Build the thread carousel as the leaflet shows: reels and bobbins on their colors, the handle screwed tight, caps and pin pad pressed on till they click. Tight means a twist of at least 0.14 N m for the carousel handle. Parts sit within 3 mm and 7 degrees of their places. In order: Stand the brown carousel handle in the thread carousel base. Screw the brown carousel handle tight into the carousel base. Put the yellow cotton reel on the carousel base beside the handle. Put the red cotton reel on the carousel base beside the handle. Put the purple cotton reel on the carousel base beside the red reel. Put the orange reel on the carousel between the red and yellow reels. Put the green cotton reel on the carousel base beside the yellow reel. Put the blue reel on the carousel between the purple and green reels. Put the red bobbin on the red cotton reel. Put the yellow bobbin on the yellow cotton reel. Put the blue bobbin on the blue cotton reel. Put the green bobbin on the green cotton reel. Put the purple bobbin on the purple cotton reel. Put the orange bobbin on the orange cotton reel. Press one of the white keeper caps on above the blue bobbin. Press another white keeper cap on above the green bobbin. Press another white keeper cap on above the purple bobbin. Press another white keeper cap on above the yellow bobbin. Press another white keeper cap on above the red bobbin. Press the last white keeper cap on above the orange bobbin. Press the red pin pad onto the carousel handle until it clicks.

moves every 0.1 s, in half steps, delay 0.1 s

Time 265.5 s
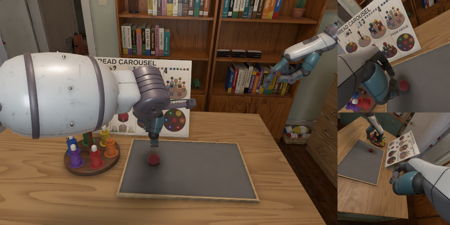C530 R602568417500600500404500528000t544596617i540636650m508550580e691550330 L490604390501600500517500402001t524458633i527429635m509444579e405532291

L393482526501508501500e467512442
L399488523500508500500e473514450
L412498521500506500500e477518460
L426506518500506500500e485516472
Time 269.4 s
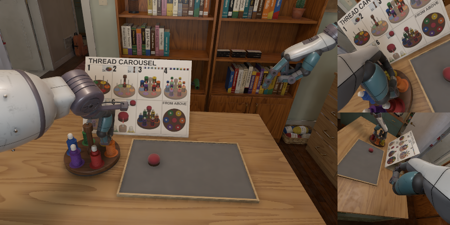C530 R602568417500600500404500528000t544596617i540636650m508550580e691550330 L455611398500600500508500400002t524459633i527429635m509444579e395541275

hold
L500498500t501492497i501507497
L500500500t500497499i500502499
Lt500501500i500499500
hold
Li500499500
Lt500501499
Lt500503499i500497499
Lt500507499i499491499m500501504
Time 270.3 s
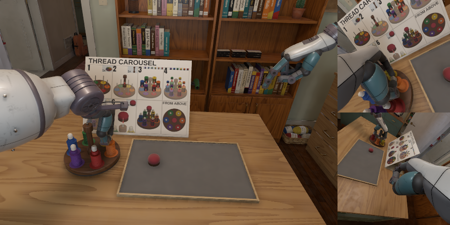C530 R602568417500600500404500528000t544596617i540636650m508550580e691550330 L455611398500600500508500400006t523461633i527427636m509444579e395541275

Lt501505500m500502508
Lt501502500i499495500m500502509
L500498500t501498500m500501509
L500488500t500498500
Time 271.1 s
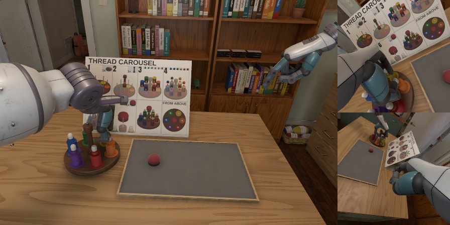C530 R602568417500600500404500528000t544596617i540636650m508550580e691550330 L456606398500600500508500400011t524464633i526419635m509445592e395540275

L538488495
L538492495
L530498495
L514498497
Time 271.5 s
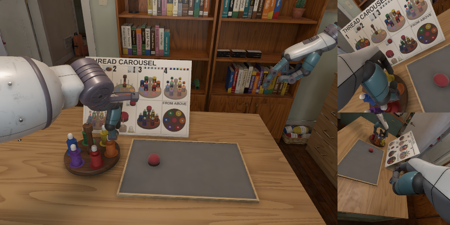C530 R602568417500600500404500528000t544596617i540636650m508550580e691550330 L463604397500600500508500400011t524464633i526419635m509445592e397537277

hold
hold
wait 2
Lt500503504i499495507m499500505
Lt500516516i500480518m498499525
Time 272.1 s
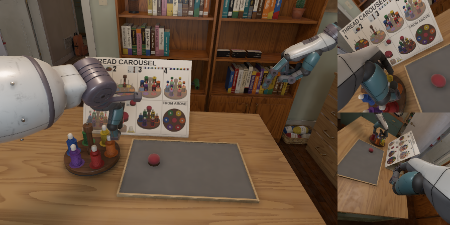C530 R602568417500600500404500528000t544596617i540636650m508550580e691550330 L464604396500600500508500400013t524465634i526418637m509445594e397537277

Lt499533520i504463519m498473550
Lt500541514i507460510m500434554
Lt500529505i506476502m502435535
Lt498517499i505492499m502456511
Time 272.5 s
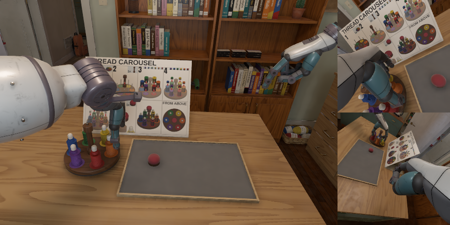C530 R602568417500600500404500528000t544596617i540636650m508550580e691550330 L464604396500600500508500400102t524506654i531374655m508391654e397537277

Lt497508498i503496499m501478500
hold
hold
L514504497500496500500t500495501i500503501m500502500
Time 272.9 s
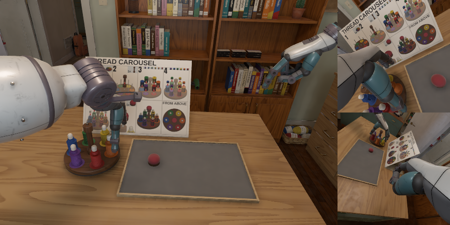C530 R602568417500600500404500528000t544596617i540636650m508550580e691550330 L464604396500600500508500400119t521513652i534370654m509370654e397537277

L531506493500490500500t500491501i500507501m500507500
L552510491500484500500t500488501i500510501m500510500
L565510489500478500500t500489500i500510500m500510500e527484547
L577514488500474500500t500489500i500510499m500511500e536476558
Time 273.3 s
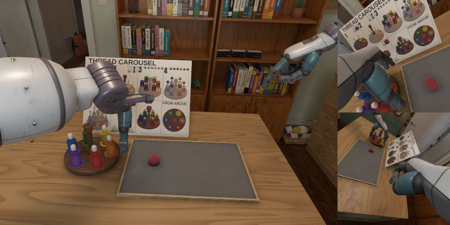C530 R602568417500600500404500528000t544596617i540636650m508550580e691550330 L471605395500600500517500401103t521503653i534379655m509378654e398537281

L583516485500472500500t500489500i500510499m500511500e542480567
L577520485500474500500t500489500i500510500m500511500e545486566
L566520488500478500500t500489500i500510500m500511500
L546524491499484501500t500495500i500511500m500511500
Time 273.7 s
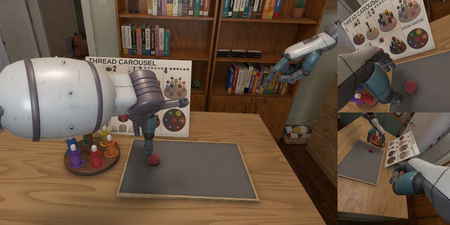C530 R602568417500600500404500528000t544596617i540636650m508550580e691550330 L488609392501600501537500407074t522488653i534394655m509393654e408533296

L531524496499488501500t500497500i500505500m500505500
L516524498t500497500i500505500m500505500
L506520497i500502500
L500514497t500499500m500502500
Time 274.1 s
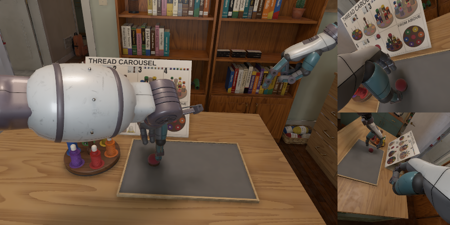C530 R602568417500600500404500528000t544596617i540636650m508550580e691550330 L492614391500600500542500409062t522483653i534401654m509401654e411534301

Lt500493500i500505500m500504500
Lt500499500i500501500m501500500
Lt500494500i500503500m500503500
Lt500502500i500498500m500499500
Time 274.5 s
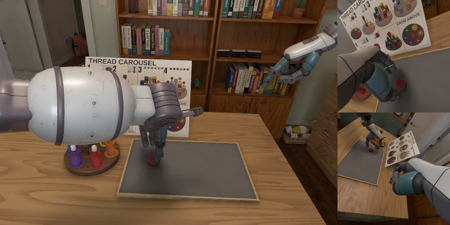C530 R602568417500600500404500528000t544596617i540636650m508550580e691550330 L492615391500600500542500409055t522479653i534404654m509404654e411534301

L500510503m500499500
L500520503e503504506
L501530501e504504507
L501530501
L503528500
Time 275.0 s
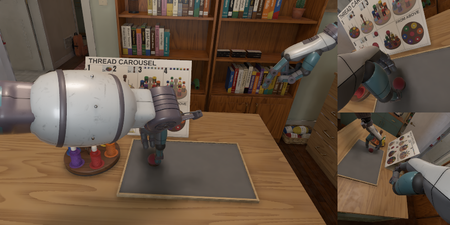C530 R602568417500600500404500528000t544596617i540636650m508550580e691551330 L493619391500600500542500409059t521481653i534403654m509402654e412536302

L501518501t500498500i500501500m500502500
L500516500t500495500i500505500m500505500
L499512499t500491500i500508500m500508500
L500506500t500489500i500511500m500510500
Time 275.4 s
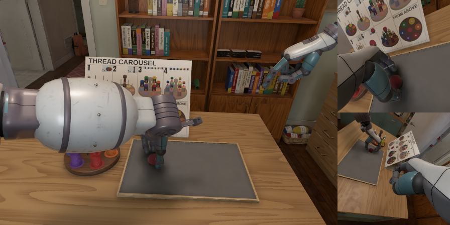C530 R602568417500600500404500528000t544596617i540636650m508550580e691551330 L493623391500600500541500409053t522479653i534405654m509405654e412538303

Lt500489500i500511500m500511500
Lt500497500i500504500m500505500
Lt500502500m500501500
Lt500495499i500502499m500502499
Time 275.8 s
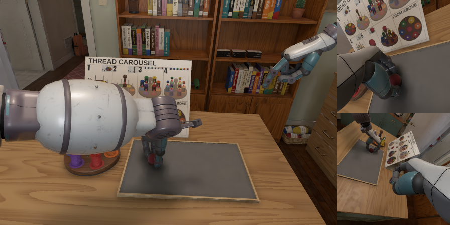C530 R602568417500600500404500528000t544596617i540636650m508550580e691551330 L493623391500600500542500409037t521471654i534414655m509414655e412538303

Lt501487497i499505499m500505498
Lt501482496i499508499m500507498
Li499508498
Lt501483496i499510498m499509497
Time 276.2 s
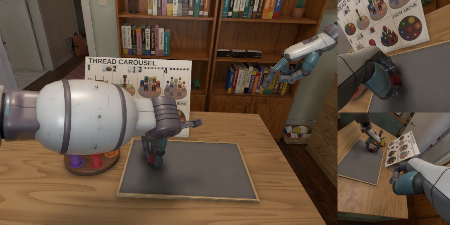C530 R602568417500600500404500528000t544596617i540636650m508550580e691551330 L493623391500600500542500409034t522469653i534415655m509415654e412538303

hold
hold
L497486500m500508498
L494468500
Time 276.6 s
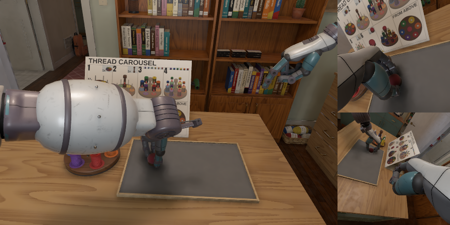C530 R602568417500600500404500528000t544596617i540636650m508550580e691551330 L493623391500600500542500409033t521469653i534416654m508415654e412538303

L483450501500498500500e492476482
L469440504500494500500e486472474
L448432506500492500500e480474462
L432430508500490500500e473484456
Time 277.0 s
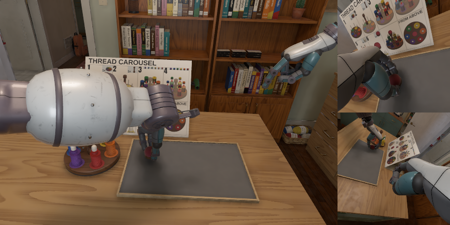C530 R602568417500600500404500528000t544596617i540636650m508550580e691550330 L488613392500600500544500410033t521469653i534416654m509415654e409533297

L420430510500488500500e473486453
L415432511500486500500e473482450
L413438509500486500500e474496454
L413438511500486500500e473512458
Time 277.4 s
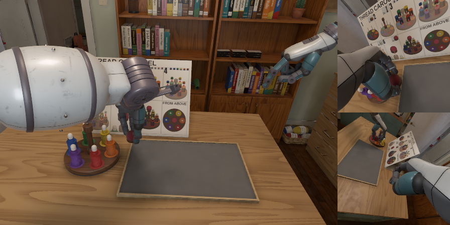C530 R602568417500600500404500528000t544596617i540636650m508550580e691550330 L472599394500600500551500414033t521469653i534416654m509415654e403531287

L410442511499486501500e476514464
L411448510499486501500
L418454511500488500500
L427464508500490500500
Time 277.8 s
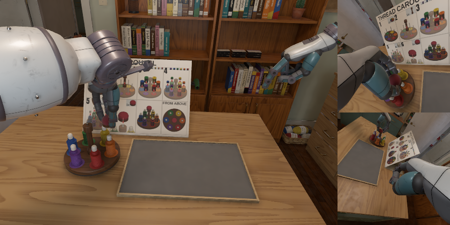C530 R602568417500600500404500528000t544596617i540636650m508550580e691550330 L454587396500600500560500420033t521469653i534416654m509415654e399533280

L441478508501490501500
L451490506500492503500
L465508505499494501500e493516493
L477520504e493524496
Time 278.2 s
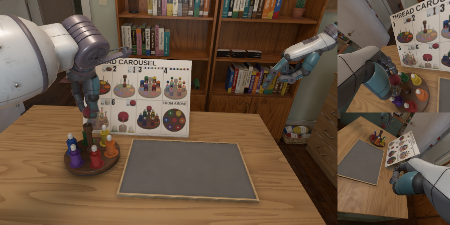C530 R602568417500600500404500528000t544596617i540636650m508550580e691550330 L442583397500600500564500423033t521469653i534416654m509415654e398534278

L490526502
L497524500
L501512501501500501500
L500506500
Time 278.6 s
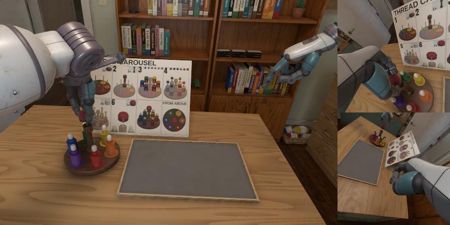C530 R602568417500600500404500528000t544596617i540636650m508550580e691550330 L440588398500600500565500424033t521469653i534416654m509415654e397537278

hold
hold
hold
L503504500
L503508500
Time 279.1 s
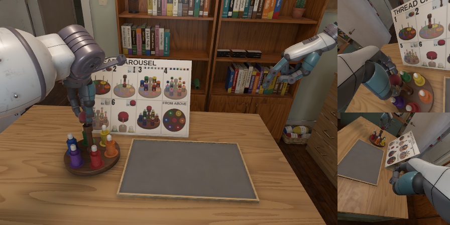C530 R602568417500600500404500528000t544596617i540636650m508550580e691550330 L440588398500600500565500424033t521469653i534416654m509415654e397538278

L503510500
L501512499
L500512500
L500512500
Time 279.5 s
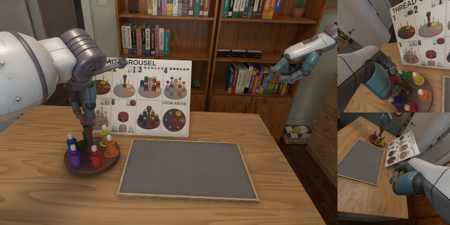C530 R602568417500600500404500528000t544596617i540636650m508550580e691550330 L440591398500600500565500424033t521469653i534416654m509415654e397539278

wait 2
L500500500
hold
L500502500
L500504500
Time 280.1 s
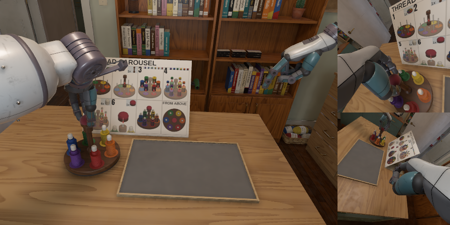C530 R602568417500600500404500528000t544596617i540636650m508550580e691550330 L440592398500600500565500424033t521469653i534416654m509415654e397539278

L500508500
L500508500
L500508500
L500510500
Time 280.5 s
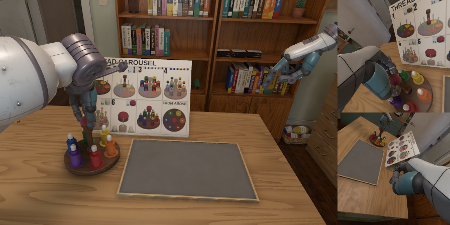C530 R602568417500600500404500528000t544596617i540636650m508550580e691550330 L440592398500600500565500424033t521469653i534416655m509415654e397539278

L500510500
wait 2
L500506500
L500500500
L500498500
L500496500
hold
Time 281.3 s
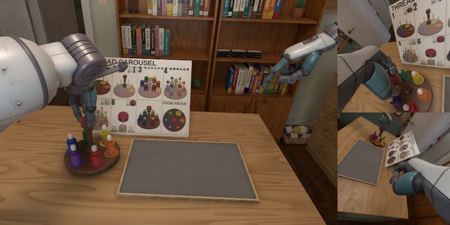C530 R602568417500600500404500528000t544596617i540636650m508550580e691550330 L440592398500600500565500424033t521469653i534416655m509415654e397539278

hold
L500498500t501492499i499505499m500504499
L500500500t500499500i500501500m500501500
Lt500501500i500499500m500499500
hold
Lt500501500i500499500m500499500
Li500499500m500499500
Lt500505500i500494500m500495500
Lt500509500i499490500m500490500
Lt500507500i500492500m500493500
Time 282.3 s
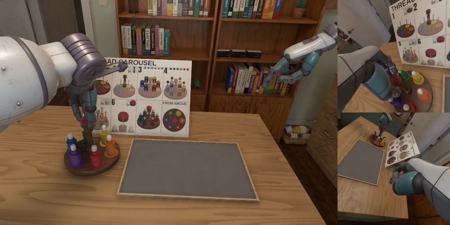C530 R602568417500600500404500528000t544596617i540636650m508550580e691550330 L440592398500600500565500424046t521475653i534409655m509409655e397540278

Li500496500
L500498500
L500484500
L500468500m500499500e503484500
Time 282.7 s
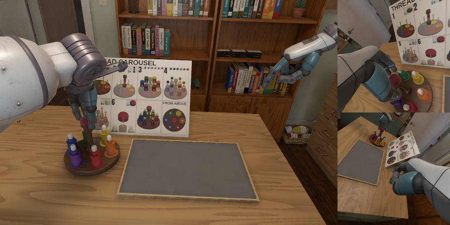C530 R602568417500600500404500528000t544596617i540636650m508550580e691550330 L440591398500600500565500424054t521479653i534405655m509405655e397539278

L500454494t500504500i500496500m500496500e503480497
L497450486t500507500i500493500m500492500e498482487
L492454468t500510500i500491500m500491500
L487458449i500493500
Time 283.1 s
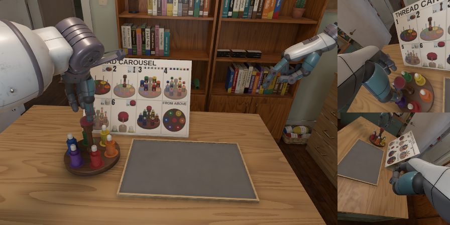C530 R602568417500600500404500528000t544596617i540636650m508550580e691550330 L440583396500600500565500424064t521484653i534400655m509399655e397536277

L482468426
L479478406e468532423
L476486400
L474492405
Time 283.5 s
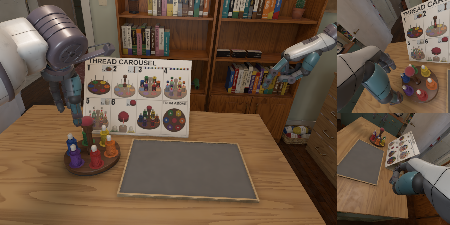C530 R602568417500600500404500528000t544596617i540636650m508550580e691550330 L436577377500600501565501424074t521490653i534395655m509395655e390541260

L480494419
L485496434
L490498452
L492500468
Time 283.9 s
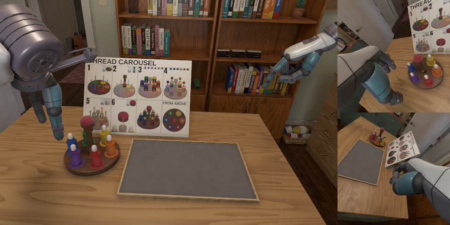C530 R602568417500600500404500528000t544596617i540636650m508550580e691550330 L432576363500600501565501424074t521490653i534395655m509395655e387546248

L495500485
hold
hold
hold
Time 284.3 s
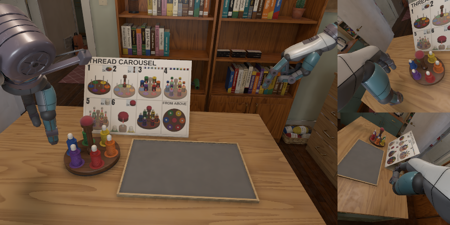C530 R602568417500600500404500528000t544596617i540636650m508550580e691550330 L432576361500600500565500424074t521490653i534395655m509395655e387546246

hold
hold
hold
hold
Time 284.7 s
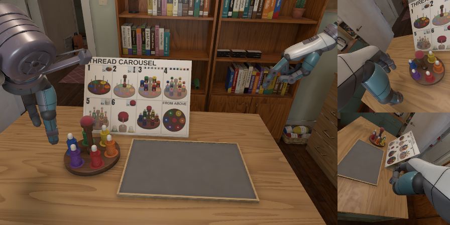C530 R602568417500600500404500528000t544596617i540636650m508550580e691550330 L432575361500600500565500424074t521490653i534395655m509395655e387546246

hold
hold
hold
hold
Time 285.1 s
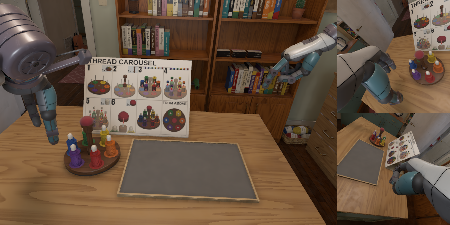C530 R602568417500600500404500528000t544596617i540636650m508550580e691550330 L432576361500600500565500424074t521490653i534395655m509395655e387546246

done
